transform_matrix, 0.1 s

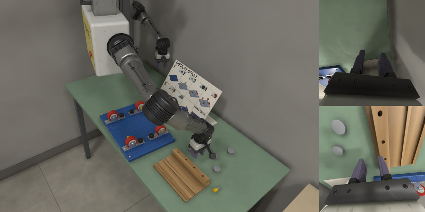R 306 -567 107, 0 0 -100, -97 -24 0, 32. L 420 210 150, 0 0 -100, 98 -17 0, 36. Base. Camera -208 -1216 1052, 31 71 -63, 93 -36 6
right matrix: 0.240 -0.971 -0.004 0.306 -0.971 -0.240 0.001 -0.567 -0.002 0.004 -1.000 0.107; gripper: 0.032
left matrix: 0.174 0.985 0.000 0.420 0.985 -0.174 0.000 0.210 -0.001 0.000 -1.000 0.150; gripper: 0.036
base: 0.000 0.000 0.000

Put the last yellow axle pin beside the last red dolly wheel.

right matrix: -0.184 -0.983 -0.001 0.309 -0.983 0.184 -0.003 -0.615 0.003 0.001 -1.000 0.103
left matrix: 0.174 0.985 -0.001 0.420 0.985 -0.174 0.000 0.210 0.000 0.000 -1.000 0.149
